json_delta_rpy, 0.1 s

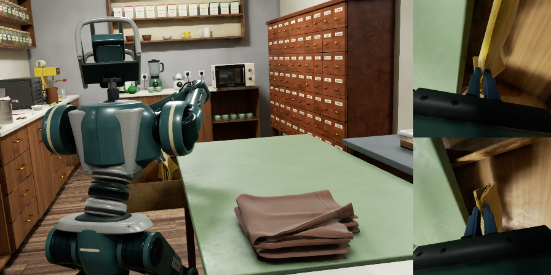R 417 1 814, 16 -39 -91, -34 84 -42, 8. L 582 61 817, 15 -39 -91, -33 84 -42, 8. Base. Camera -1273 -661 1238, 95 26 -18, 25 -97 -6

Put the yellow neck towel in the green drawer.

{"right": {"position": {"x": 1.3, "y": -3.9, "z": -7.0}, "rotation": {"roll": -1.6, "pitch": -0.6, "yaw": -0.1}, "grip": 0.04}, "left": {"position": {"x": 1.9, "y": -4.2, "z": -7.0}, "rotation": {"roll": -1.5, "pitch": -0.4, "yaw": 0.0}, "grip": 0.05}}
